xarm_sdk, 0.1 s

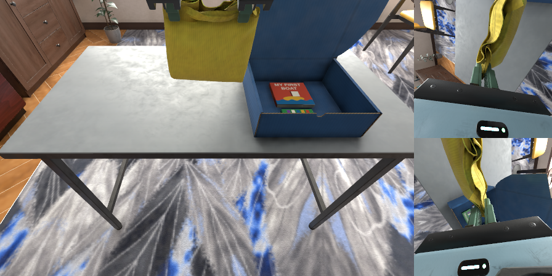R 645 -68 295, 59 -1 -81, 81 1 59, 8. L 651 62 295, 59 0 -81, -81 0 -59, 7. Base. Head 0 49. Camera 224 1 421, 66 0 -75, 0 -100 0
right.set_servo_cartesian([645.3, -68.0, 295.2, 144.0, 0.6, 90.1])
right.set_gripper_position(64)
left.set_servo_cartesian([651.4, 61.8, 295.4, -143.7, -0.1, -90.2])
left.set_gripper_position(58)
base.move(0.0, 0.0, 0.0)
head.move(-0.1, 48.8)

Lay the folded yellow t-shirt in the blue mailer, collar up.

right.set_servo_cartesian([645.0, -68.7, 295.6, 144.2, 0.5, 90.1])
right.set_gripper_position(39)
left.set_servo_cartesian([650.9, 60.9, 295.8, -143.8, -0.2, -90.2])
left.set_gripper_position(39)
base.move(15.4, -34.1, 0.0)
